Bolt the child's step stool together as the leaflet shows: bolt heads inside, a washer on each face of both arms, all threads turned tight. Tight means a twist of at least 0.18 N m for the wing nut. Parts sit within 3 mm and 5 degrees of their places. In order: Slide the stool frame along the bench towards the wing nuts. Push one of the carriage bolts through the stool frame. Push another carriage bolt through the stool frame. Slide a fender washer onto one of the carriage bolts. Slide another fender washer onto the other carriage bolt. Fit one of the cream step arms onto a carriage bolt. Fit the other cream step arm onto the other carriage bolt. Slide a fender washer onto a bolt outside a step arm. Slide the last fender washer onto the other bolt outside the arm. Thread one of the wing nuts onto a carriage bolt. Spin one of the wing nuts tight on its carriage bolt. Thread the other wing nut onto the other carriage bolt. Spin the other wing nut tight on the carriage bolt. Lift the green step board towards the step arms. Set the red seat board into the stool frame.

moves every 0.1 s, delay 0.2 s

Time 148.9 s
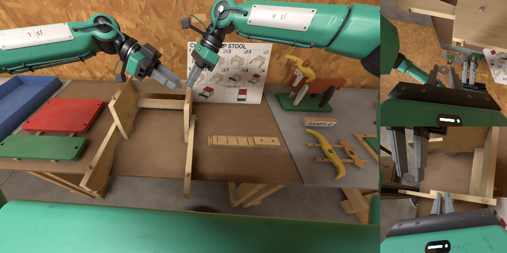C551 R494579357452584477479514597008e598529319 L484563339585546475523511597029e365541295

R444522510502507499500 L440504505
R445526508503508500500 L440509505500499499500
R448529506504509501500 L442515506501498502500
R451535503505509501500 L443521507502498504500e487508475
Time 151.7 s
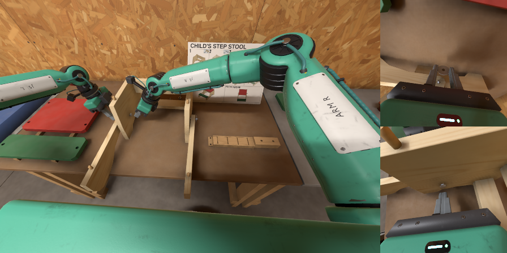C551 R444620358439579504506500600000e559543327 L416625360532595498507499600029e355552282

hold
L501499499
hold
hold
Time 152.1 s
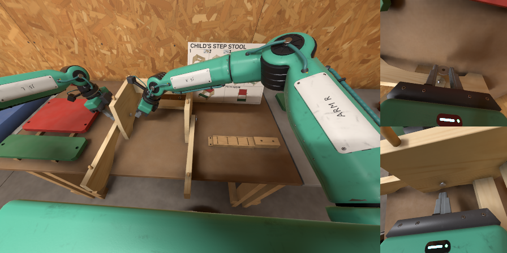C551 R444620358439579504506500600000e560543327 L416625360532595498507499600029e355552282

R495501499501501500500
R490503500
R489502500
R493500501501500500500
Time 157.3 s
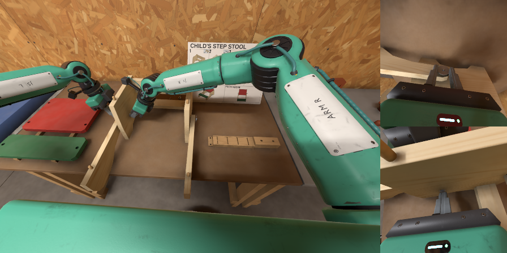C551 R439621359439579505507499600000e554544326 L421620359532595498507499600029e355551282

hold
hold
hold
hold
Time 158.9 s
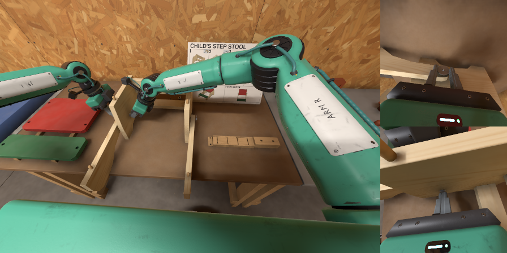C551 R439621359439579505507499600000e554544326 L421620359532595498507499600029e355551282

L501498498
L504498499
L506499499
hold
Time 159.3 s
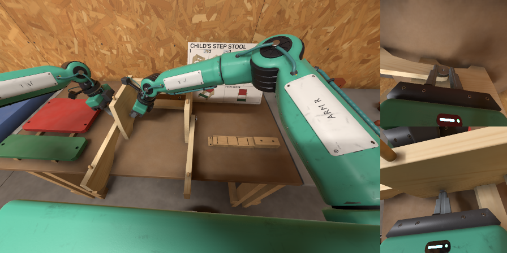C551 R439621359439579505507499600000e554544326 L422620358532595498507499600029e355551282

L504499498500500500515
hold
hold
hold
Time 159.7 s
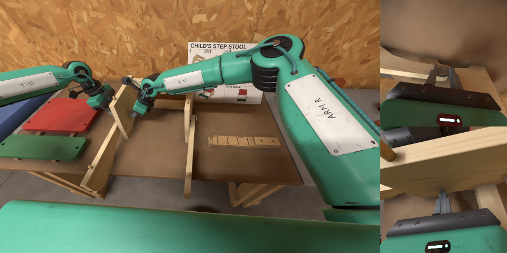C551 R439621359439579505507499600000e554543326 L422620358531595498507500600044e356551283

hold
hold
hold
hold
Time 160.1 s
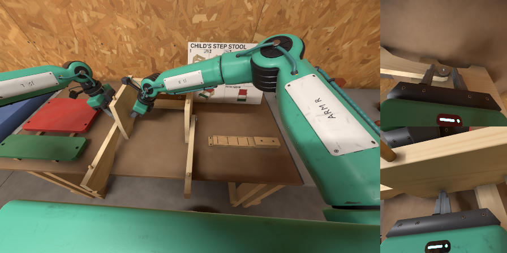C551 R439621359439579505507499600000e554543326 L423620358531595498507500600044e356551283

hold
hold
hold
hold
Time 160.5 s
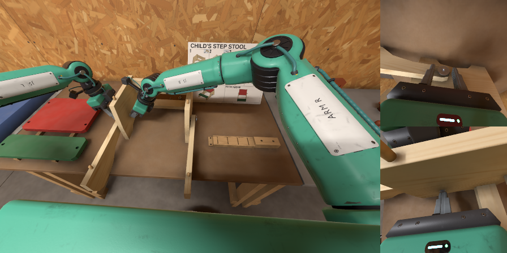C551 R439621359439579505507499600000e554543326 L423620358531595498507500600044e356551283

hold
hold
hold
hold
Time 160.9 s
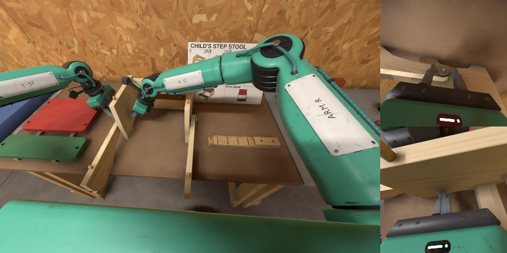C551 R439621359439579505507499600000e554543326 L423620358531595498507500600044e356551283

hold
hold
hold
hold
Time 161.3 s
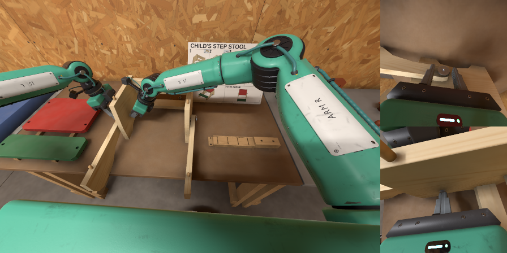C551 R439621359439579505507499600000e554543326 L423620358531595498507500600044e356551283

hold
hold
hold
hold
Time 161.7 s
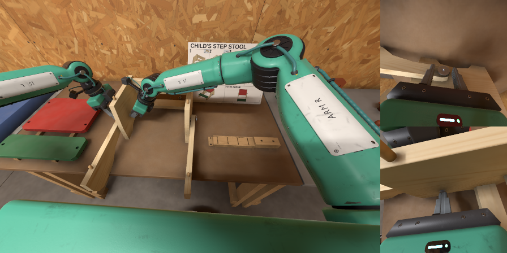C551 R439621359439579505507499600000e554543326 L423620358531595498507500600044e356551283

hold
hold
hold
hold
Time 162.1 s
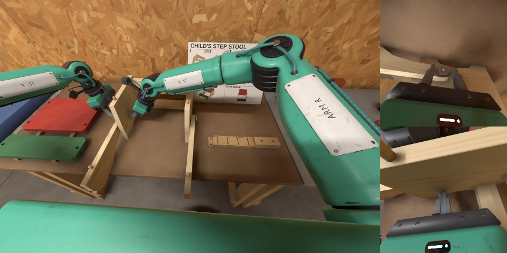C551 R439621359439579505507499600000e554543326 L423620358531595498507500600044e356551283

hold
R506495498 L497486500
R512492498 L488473500
R512493499 L478464501503502501500
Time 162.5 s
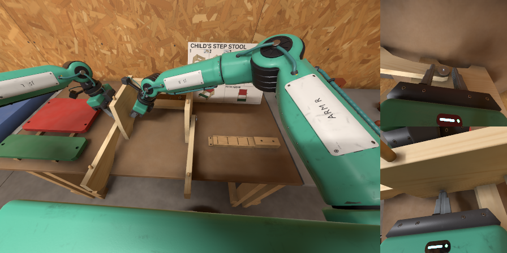C551 R439621359439579505507499600000e555543326 L423619358531595498507500600044e356551282

L473463503507507503500e494492486
L479466506514514506500
R500499499 L488471509520520508503
L496475511522524509500
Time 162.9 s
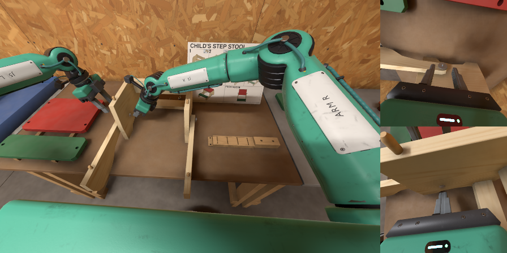C551 R442619359439579505507499600000e557542326 L413605360529596503514493599044e353548276

L500478514522526509500
L503480516522526509500
L505481518521527508500
L506481520520528508500
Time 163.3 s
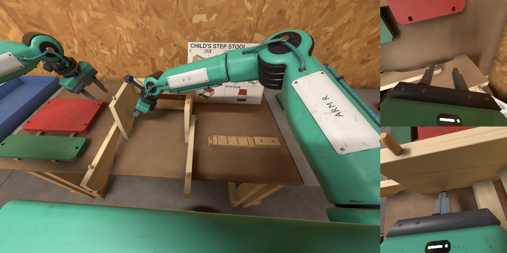C551 R442619359439579505507499600000e557542326 L411596365521595525549468581047e351548273

L508483521520528507503e502497503
L511485523519529506500
L513486524517529506500
L515488526516530507500
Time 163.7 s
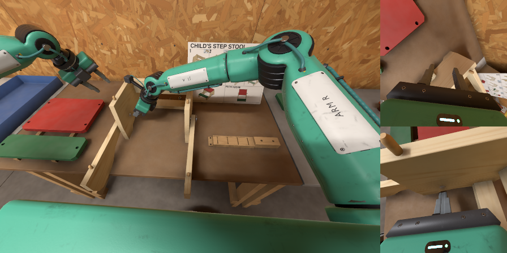C551 R442619359439579505507499600000e557542326 L414589374525587542579456544050e351547273

L517491526515530506500
L519493526513530506500
L519495526512530506504
L521497526511530506500
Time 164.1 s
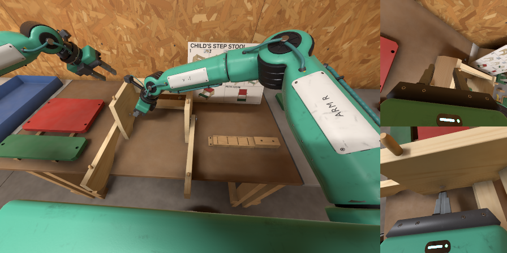C551 R442619359439579505507499600000e557542326 L419585385537580548591460497050e355547280

L522500525509530505500
L525503525508530506500e525501537
L527506525507531507500
L529508524506532507500
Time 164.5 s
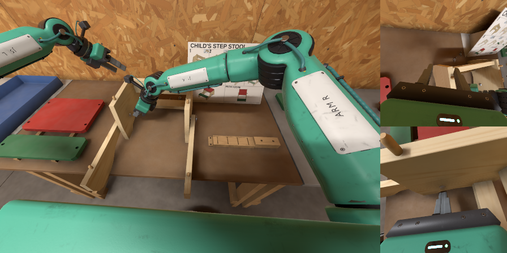C551 R442619359439579505507499600000e557541326 L428584397549577540583471453054e363548293

L531512523505533508503
L532516520504533508500
L534520517503534509500
L536523512503534509500
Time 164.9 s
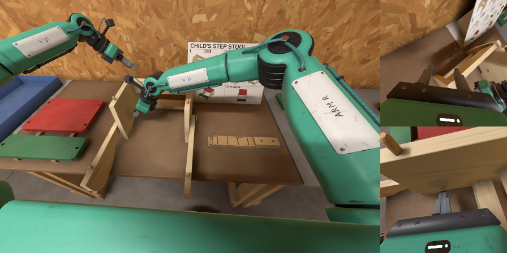C551 R442619359439579505507499600000e557541326 L439589407555581521555483418057e379550311

L537525507503534509500
L537528501504534509500
L537530495504533509500
L537534488505533508500
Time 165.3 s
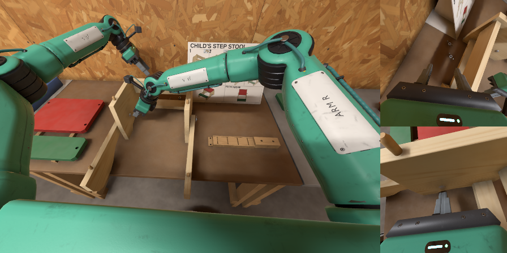C551 R442619359439579505507499600000e557541326 L454599413549587498511491401057e402554326

L537537482505533507500
L534541475506532505500e521514507
L529540473506527503500
L517525481504516502500
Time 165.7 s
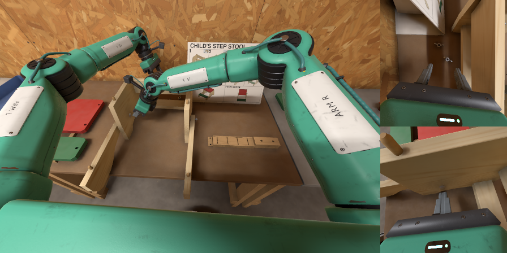C551 R442619358439579505507499600000e557541326 L470617406533593482459497409057e414559331

L506508492502506501500
hold
hold
hold
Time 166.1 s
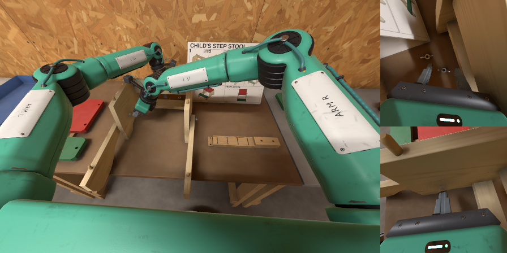C551 R442619359439579505507499600000e557541326 L475624402528594482446500416057e414561331

hold
hold
hold
hold
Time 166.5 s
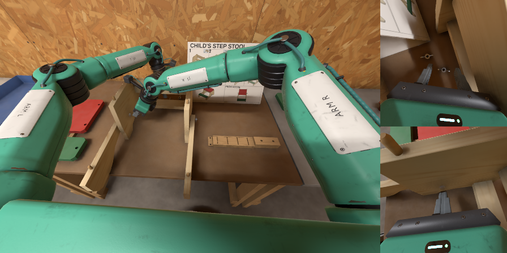C551 R442619359439579505507499600000e557541326 L475623402529594482447500416057e414561331

hold
hold
hold
hold
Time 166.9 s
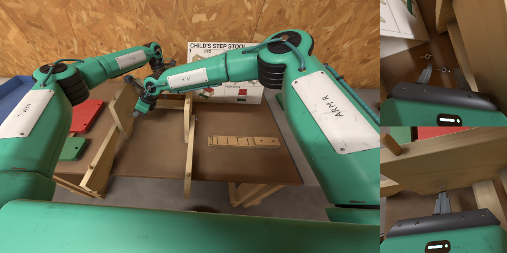C551 R442619359439579505507499600000e557541326 L475623402529594482447500415057e414561331

hold
hold
hold
hold
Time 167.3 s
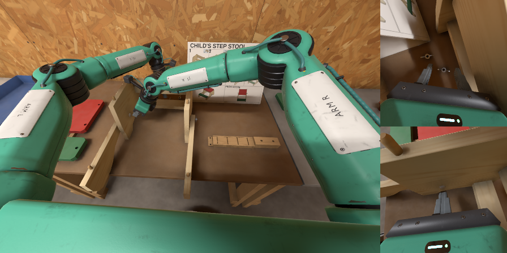C551 R442619359439579505507499600000e557541326 L475623402529594482447500415057e414561331

hold
hold
hold
hold
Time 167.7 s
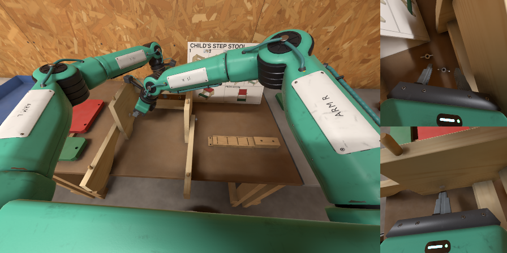C551 R442619359439579505507499600000e557541326 L475623402529594482447500415057e414561331

hold
hold
hold
L498510498
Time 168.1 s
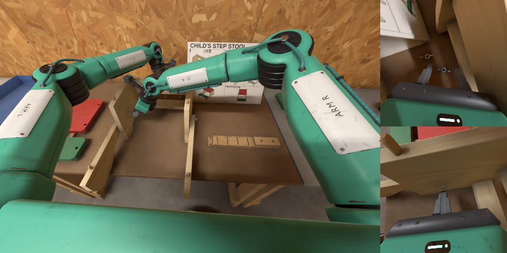C551 R442619359439579505507499600000e557541326 L475623402529594482447500415057e414561331

L495520498
L495525498
L498521499
L500516498
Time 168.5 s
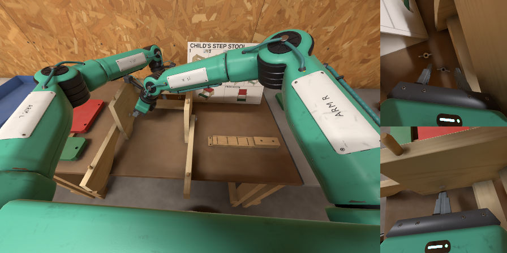C551 R442619359439579505507499600000e557541326 L473629402529594482447500416057e414565331

L500511498
L500505499
hold
hold
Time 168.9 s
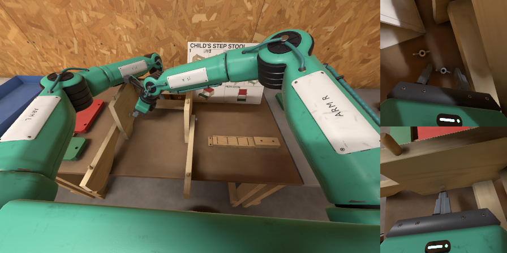C551 R442619359439579505507499600000e557541326 L472636402529594482447500415057e414568331

L501499498500500500460
L501499498500500500460
L501499498500500500460
L501499499500500500490
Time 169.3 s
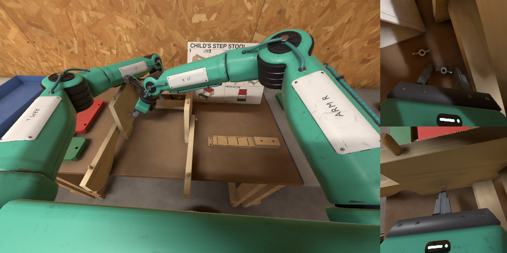C551 R442619359439579505507499600000e557541326 L473636402529594482447500415040e414568331

L501499499500500500490
L501499499500500500490
hold
hold
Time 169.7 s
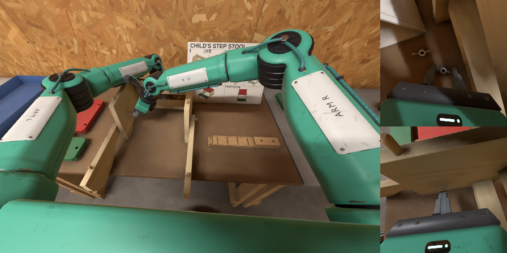C551 R442619359439579505507499600000e557541326 L473636402529594481447500415039e415568331

hold
hold
hold
hold
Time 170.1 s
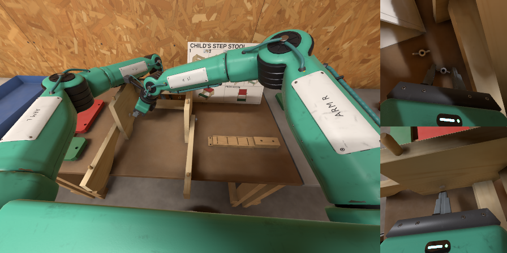C551 R442619359439579505507499600000e557541326 L473636402529594481447500415039e415568331

hold
hold
hold
hold
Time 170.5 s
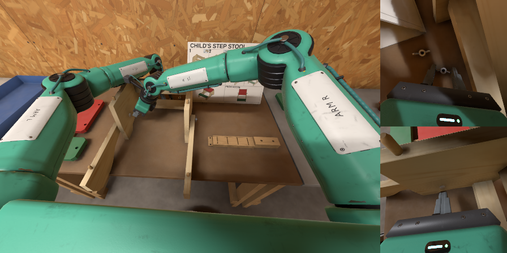C551 R442619359439579505507499600000e557541326 L473636402529594481447500415039e415568331

hold
hold
hold
hold
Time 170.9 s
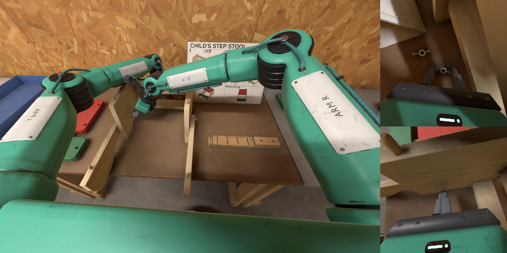C551 R442619359439579505507499600000e557541326 L473636402529594481447500415039e415568331

hold
hold
hold
hold
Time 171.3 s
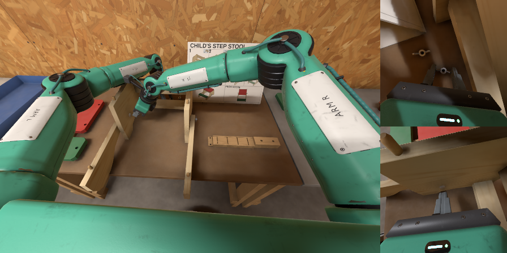C551 R442619359439579505507499600000e557541326 L473636402529594481447500415039e415568331

hold
R510475502498502497500 L500485498
R520452504497504494500 L500471498
R531441504497504492500 L501455499
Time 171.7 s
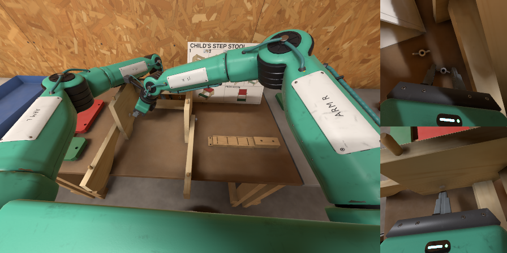C551 R442619358439579505507499600000e557539325 L473636402529594481447500415039e414567331

R538447501497502492500 L502450498
R545452501497501494500 L502445499
R550458499498500495500 L501445499e504473500
R553462497498500495500 L501445499e506473500
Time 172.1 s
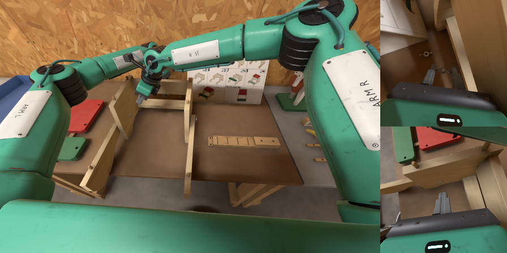C551 R455596361448585504512502599000e568523321 L473618402529594482447500415039e413558330

R556465495498500495500 L500443499e508475500
R558471493499499496500 L501444498e510477500
R560475492500498496500 L501445498e513475500
R563477491500498496500 L501444499
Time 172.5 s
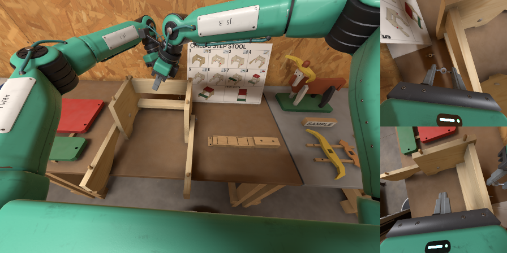C551 R477581360454589502513504599000e586514315 L472595402529594482447500415039e413547330

R562480490500498497500 L501448499
R563483489500498497500 L501466498
R564485488
R563488488501499498500
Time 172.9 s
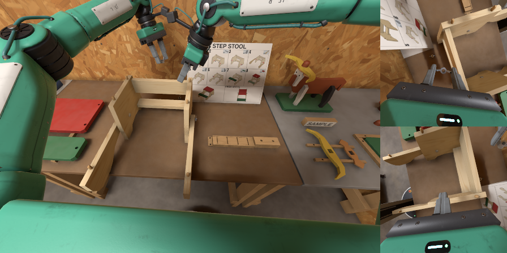C551 R502572356458591502510503599000e607510306 L473573402529594482447500415039e417537329

R563489487502499497500 L499500499
R562491485502498497500
R562492483502499498500
R563493483502499498500
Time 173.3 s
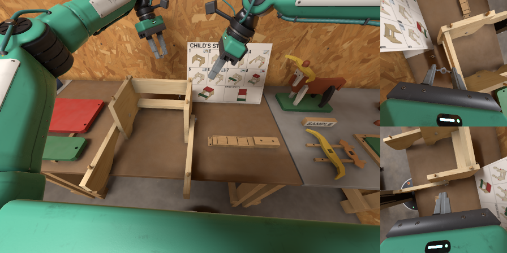C551 R528566351461592503509501600000e627512292 L472572402529594481447500415039e417537329

R563493482503500498500
R561494481503500498500
R561494480504501497500
R561495478504502497500
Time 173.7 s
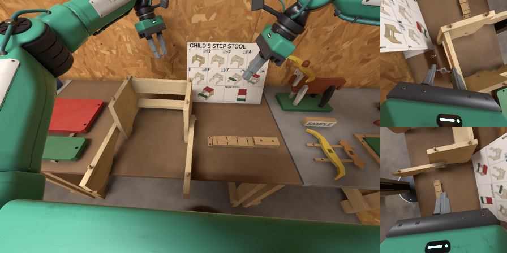C551 R557563343462592507508496600000e645518276 L472572402529594481447500415039e417537329

R560494476505503497500e531524452
R558493474506504497500e527526451
R553492474507506497500e523529453
R534494482
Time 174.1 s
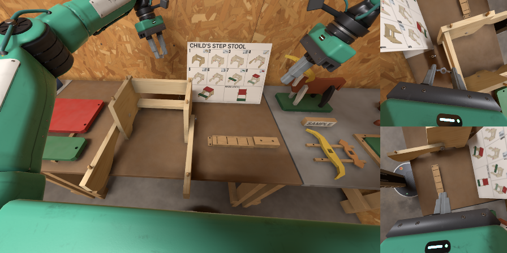C551 R579561335465593514511489599000e658529255 L472572402529594481447500415039e417537329

hold
R499499500500500499500
hold
R499499499
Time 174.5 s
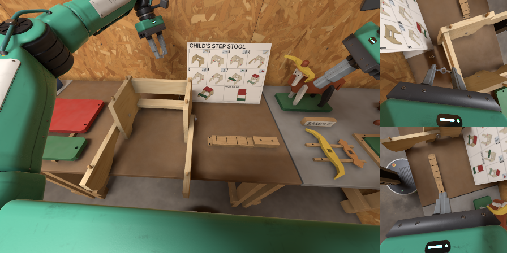C551 R590560330468593520515484598000e662534248 L472572402529594481447500415039e417537330

hold
hold
hold
hold
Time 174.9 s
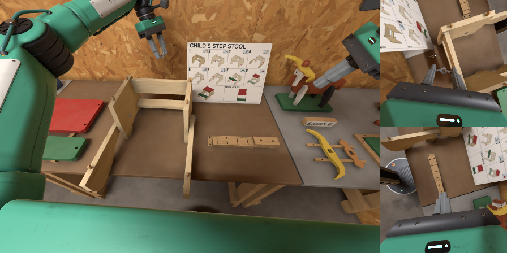C551 R591560330468593520515484598000e662534248 L472572402529594481447500416039e417537330

hold
R498499499 L498500498
R497499499 L497500498
hold
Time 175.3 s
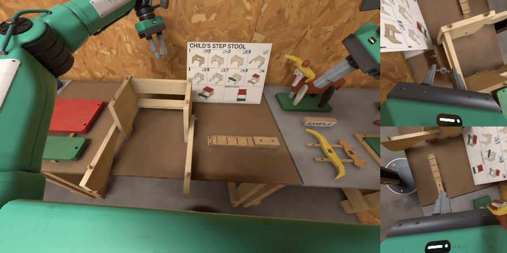C551 R591560330468593520515484598000e662534248 L472572402529594481447500415039e417537329

hold
hold
L499499499
hold
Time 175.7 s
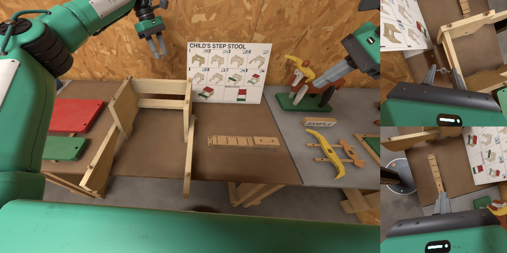C551 R590560330468593520515484598000e662534248 L472572402529594481447500415039e417537329

hold
hold
B500502501
B501511505
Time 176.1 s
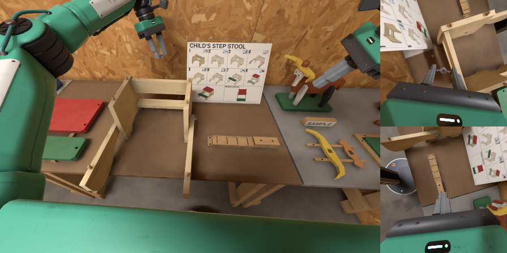C551 R590560330468593520515484598000e662534248 L472572402529594481447500415039e417537329

B502524512
B504537518
B504548524
R495498500 B505557528
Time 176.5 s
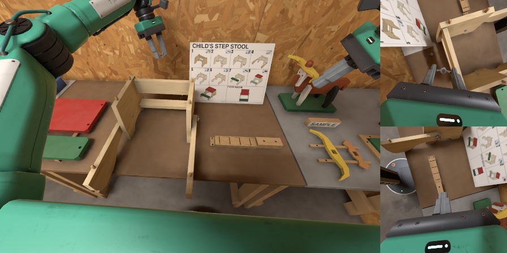C551 R589560330468592520515484598000e660534249 L471572403528594481447499416039e415537330

B505562530
B505565532
B504565532
B504561531
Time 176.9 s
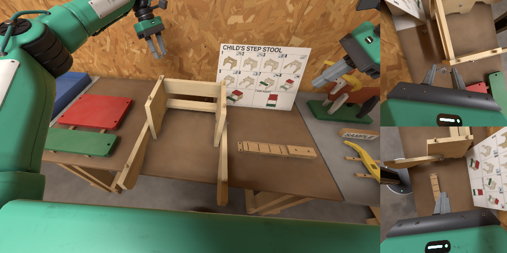C551 R590560330468593520515484598000e658534250 L471572402529594481447500415039e412537329

B505556528
B504547524
B503536518
B502523512
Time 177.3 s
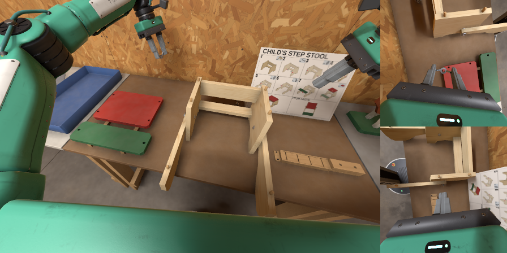C551 R590559330468593520515484598000e660534249 L472572402529594481447500415039e415537329

hold
hold
hold
hold
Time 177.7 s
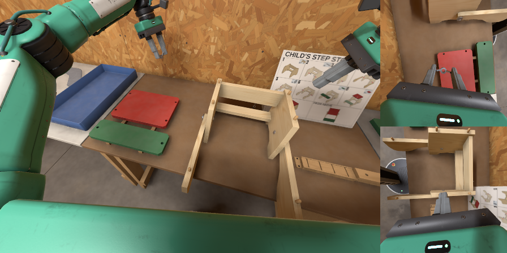C551 R590559330468593520515484598000e663534248 L472572402529594481447500415039e419537329

hold
hold
hold
hold
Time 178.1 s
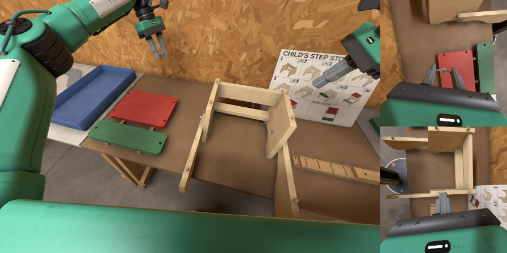C551 R590560330468593520515484598000e662534248 L472572402529594481447500415039e417537329

hold
hold
hold
R482514506496501506500 L506506494495487504500
